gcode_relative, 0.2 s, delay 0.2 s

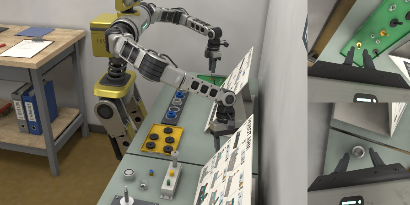R 520 -408 46, 12 -23 -97, -89 -46 0, 60. L 417 309 67, 0 0 -100, 45 -89 0, 26. Base. Camera 476 -1458 821, -19 85 -48, 98 21 -1

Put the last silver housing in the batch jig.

T1 G91 G1 X0.3 Y-1.4 Z-7.0
